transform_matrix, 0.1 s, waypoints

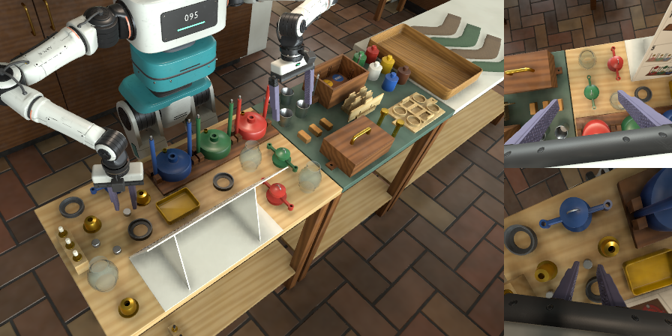R 393 -402 35, 0 0 -100, 50 87 0, 38. L 495 140 229, 26 0 -97, 0 -100 0, 128. Base. Camera 1107 -633 1059, -45 47 -76, 63 77 10
right matrix: -0.867 0.498 -0.005 0.393 0.498 0.867 0.002 -0.402 0.005 0.000 -1.000 0.035; gripper: 0.038
left matrix: 0.966 0.003 0.258 0.495 0.002 -1.000 0.002 0.140 0.258 -0.001 -0.966 0.229; gripper: 0.128
base: 0.000 0.000 0.000

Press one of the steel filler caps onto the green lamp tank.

right matrix: -0.868 0.497 -0.001 0.393 0.497 0.868 0.002 -0.402 0.002 0.002 -1.000 0.033
left matrix: 0.968 0.003 0.252 0.495 0.002 -1.000 0.002 0.140 0.252 -0.001 -0.968 0.230
